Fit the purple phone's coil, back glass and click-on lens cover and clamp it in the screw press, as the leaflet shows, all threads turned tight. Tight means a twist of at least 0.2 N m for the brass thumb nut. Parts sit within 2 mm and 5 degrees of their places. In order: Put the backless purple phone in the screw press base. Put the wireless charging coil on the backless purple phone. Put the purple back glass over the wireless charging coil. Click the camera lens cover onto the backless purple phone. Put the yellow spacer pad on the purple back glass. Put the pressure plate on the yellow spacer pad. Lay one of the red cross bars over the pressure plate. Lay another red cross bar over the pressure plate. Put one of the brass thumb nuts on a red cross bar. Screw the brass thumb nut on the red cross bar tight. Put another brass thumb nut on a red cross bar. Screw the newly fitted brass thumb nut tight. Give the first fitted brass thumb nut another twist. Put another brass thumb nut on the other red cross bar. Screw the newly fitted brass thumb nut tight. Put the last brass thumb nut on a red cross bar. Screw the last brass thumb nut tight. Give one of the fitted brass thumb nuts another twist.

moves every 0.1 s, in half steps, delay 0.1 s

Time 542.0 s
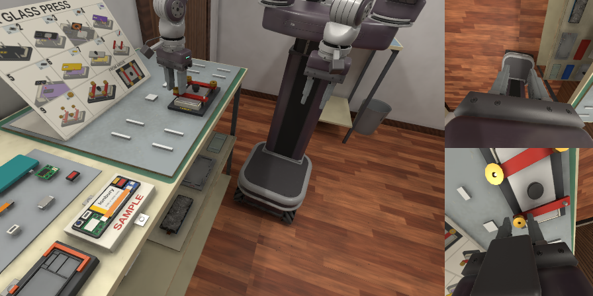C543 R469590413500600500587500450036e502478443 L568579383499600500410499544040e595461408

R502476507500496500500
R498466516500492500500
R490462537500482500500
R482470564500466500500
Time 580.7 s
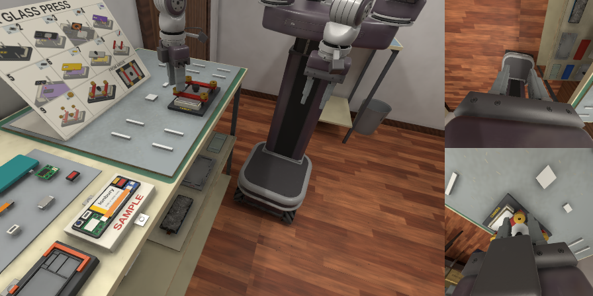C543 R469588413501600500436500577037e502477444 L568579383499600500410499544040e595461408

R502512501
R502506501
hold
hold
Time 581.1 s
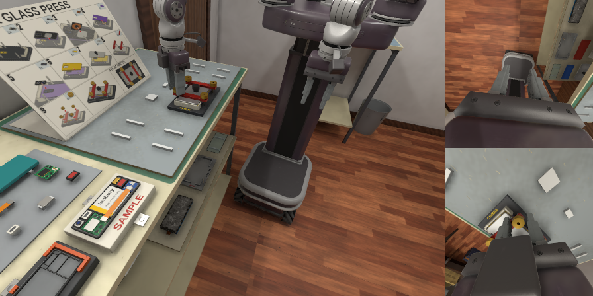C543 R469590413501600500436501577037e502478443 L568579383500600500410499544040e595461408

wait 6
R504498501
hold
R504498500
hold
hold
hold
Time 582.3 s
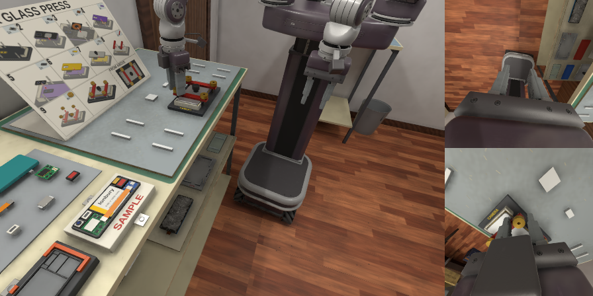C543 R470590413501600500436501577037e502478443 L568579383500600500410499544040e595461408

R503498499
R503498499501500503464
R503498499
R504498500500500500500
hold
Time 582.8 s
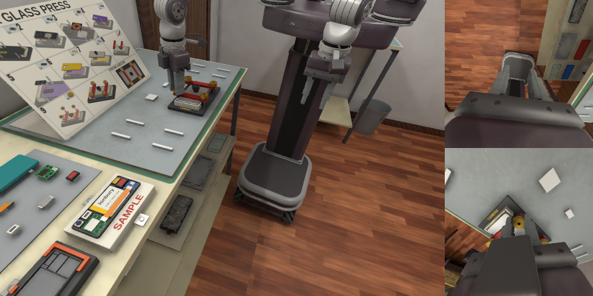C543 R469590413500600500436500577025e502478443 L567579383500600500410499544040e595461408

R504498500500508500500
R504498500500546500500
R504498500498586499500
R504498500498608499500
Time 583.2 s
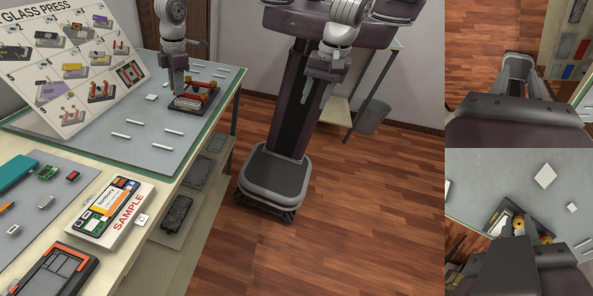C543 R469590413500600500454500589025e502478443 L567579383500600500410499544040e595461408

R504498500498614499500
R504496500498614499500
R504496500498612499500
R504496500496614499500
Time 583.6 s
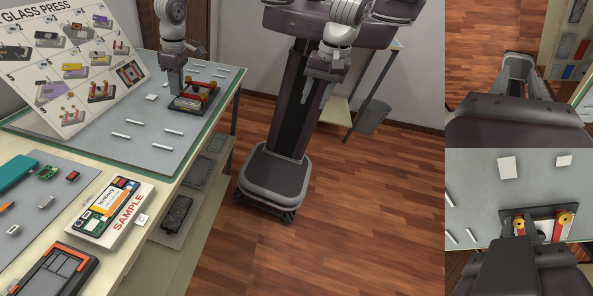C543 R470590413500600501542499591025e502479443 L567579383500600500410499544040e595461408

R502496501498614499500
R502496501498614499500
R502496501499608502500
R503498503499568502500
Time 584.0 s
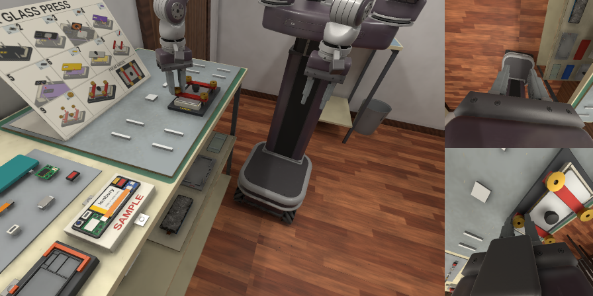C543 R470590413500600500595500532026e502479443 L568579383500600500410499544040e595461408

R504498501500526500500
hold
hold
R504498501500520500500
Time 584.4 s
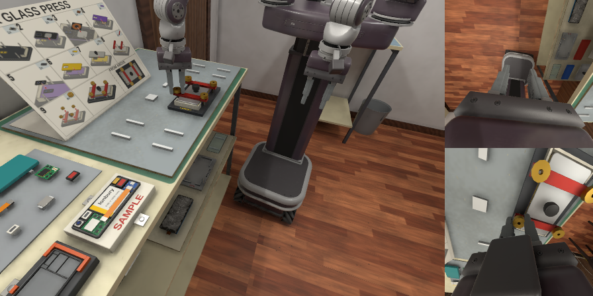C543 R470590413500600500598500521025e502479443 L567579383500600500410499544040e595461408

R504498501500536500500
R503498503500528500500
hold
R503498503500506500500
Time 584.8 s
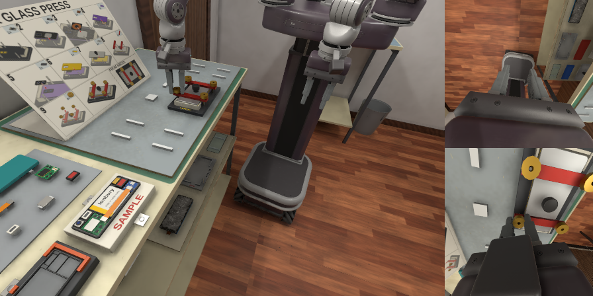C543 R469590413500600500600500505025e502479443 L567579383500600500410499544040e595461408

hold
hold
R504498501500502500512
hold
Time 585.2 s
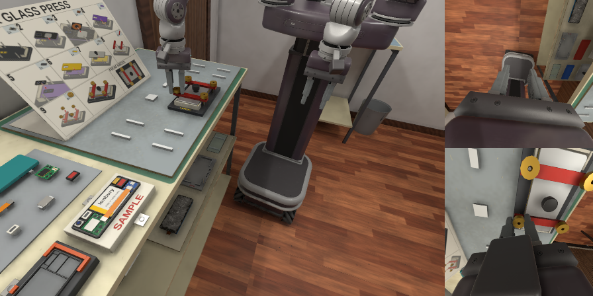C543 R469590413500600500600500504025e502479443 L568579383500600500410499544040e595461408

hold
hold
R502496501
R502490501
R503482503
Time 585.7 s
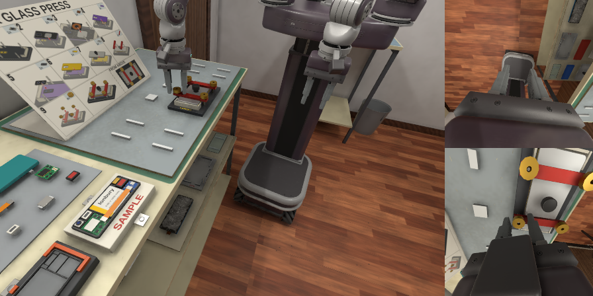C543 R470590413500600500600500503037e502479443 L568579383500600500410499544040e595461408

R506476513500492500500
R511474528500482500500
R516480547500466500500
R523488562500454500500
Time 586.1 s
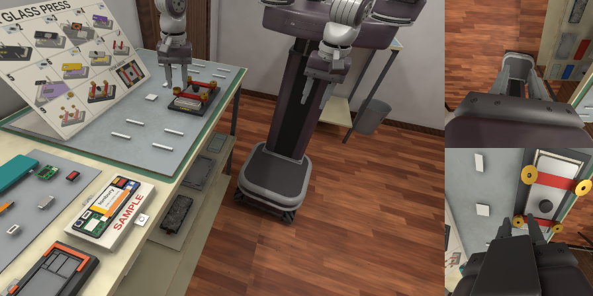C543 R470586415500600500600500510037e503474445 L568579383500600501410499544040e595461408

R524496571500448500500
R523500569502450501500
R518506554502460501500
R514512537502474501500
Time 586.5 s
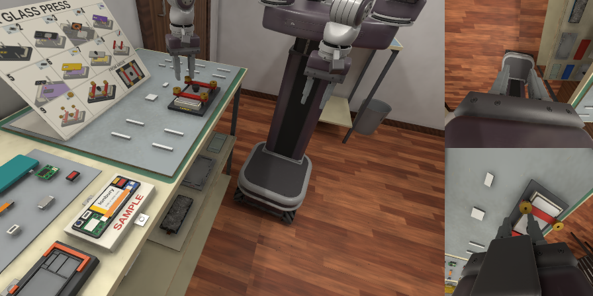C543 R475585429500600500590500544037e504468452 L568579383500600501410499544040e595461408

R508518518500488500500
R504518506500496500500
R502514501
R502508501
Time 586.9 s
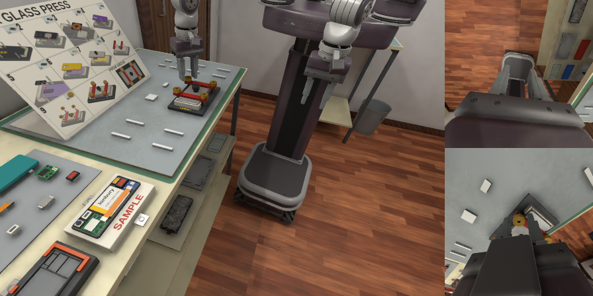C543 R476589434500600500584500555037e503470454 L567579383500600500410499544040e595461408

hold
R502500501
hold
hold
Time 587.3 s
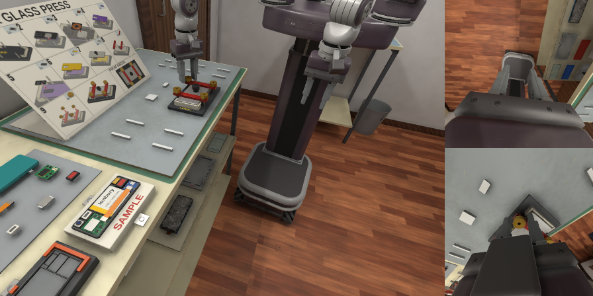C543 R476590434500600500584500555037e503471453 L568579383499600500410499544040e595461408

hold
hold
R504496501
hold
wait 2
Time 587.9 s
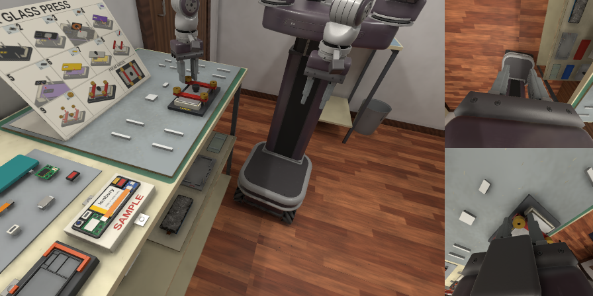C543 R476590434500600500584500555037e503470453 L568579383500600500410499544040e595461408

hold
R503496503500500500464
hold
hold
hold
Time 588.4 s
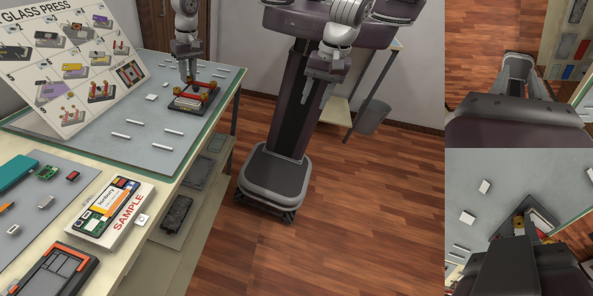C543 R476590434500600500584500555024e503470454 L567579383500600501410499544040e595461408

R504496501500504500500
R504496501500530500500
R504496501500558500500
R503496503500570500500
R503496503500568500500
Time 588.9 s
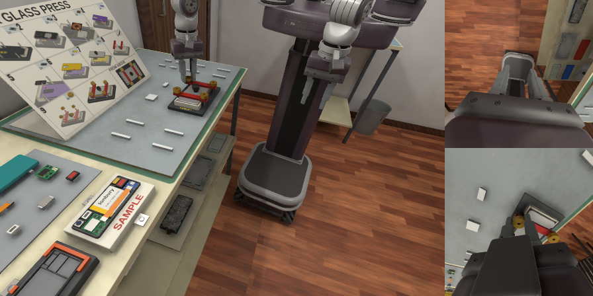C543 R476590434500600500595500531025e503470453 L567579383500600500410499544040e595461408

R504496501500544500500
R504496501500518500500
hold
hold
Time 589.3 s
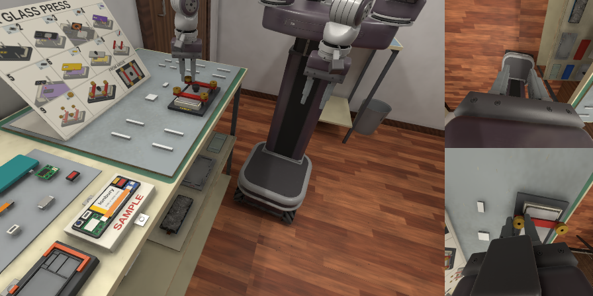C543 R476590434500600500600500506024e503470453 L567579383500600500410499544040e595461408

R504496501500500500512
hold
hold
hold
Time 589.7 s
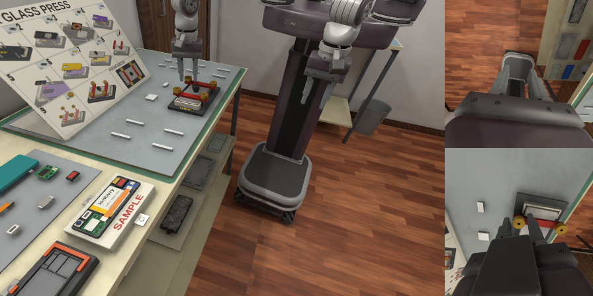C543 R477590435500600500600500506036e503470454 L568579383499600500410499544040e595461408

R502494501
R502488501
R502476505
R501464515
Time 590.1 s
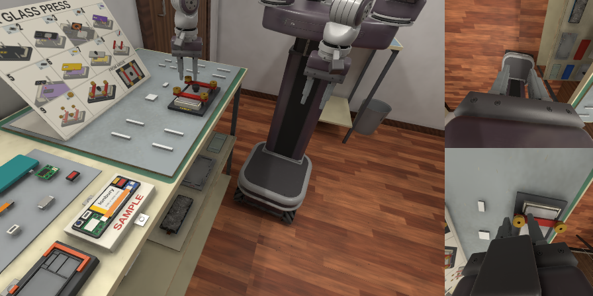C543 R477588435500600500600500506036e503469454 L567579383500600500410499544040e595461408

R498460533
R495464558
R489474584
R487484606
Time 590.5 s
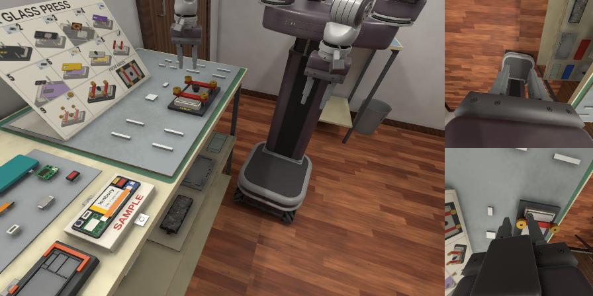C543 R475580446500600500600500506036e504462463 L568579383499600501410499544040e595461408

R486490621502500501524
R484492625
R485492616
R490494605
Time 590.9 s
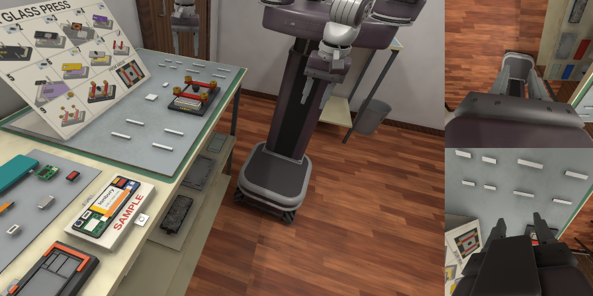C543 R471579471500600499600500506060e502459478 L567579383499600501410499544040e595461408

R492496583
R496496556
R499496532
R501498513
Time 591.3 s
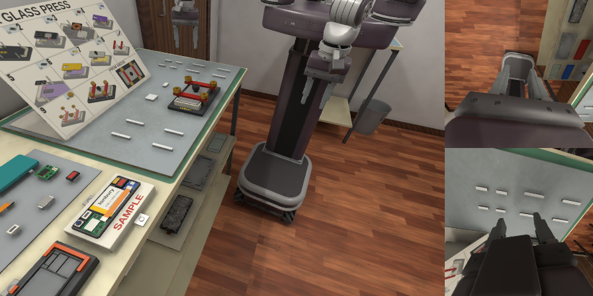C543 R470578483500600500600500506060e502458485 L568579383499600500410499544040e595461408

hold
hold
hold
hold
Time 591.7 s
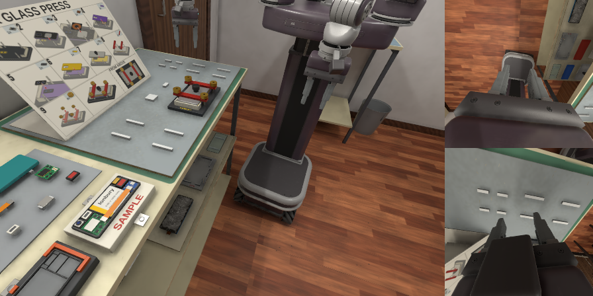C543 R470578484500600500600500506060e502458486 L568579383500600500410499544040e595461408

hold
R502498501
hold
hold
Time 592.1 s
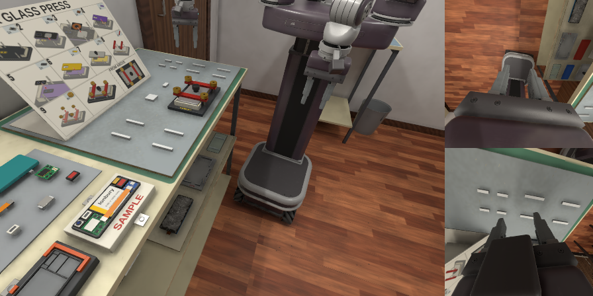C543 R470578484500600500600500506060e501458486 L568579383500600500410499544040e595461408

hold
hold
hold
hold
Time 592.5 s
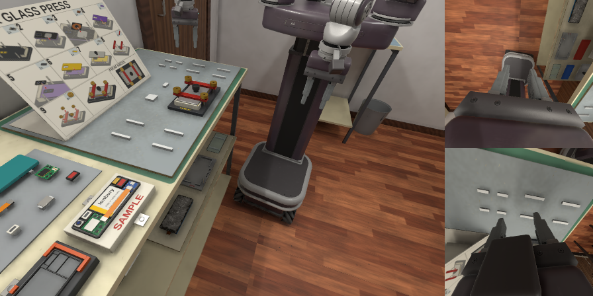C543 R470578484500600500600500506060e501458486 L568579383500600500410499544040e595461408

done
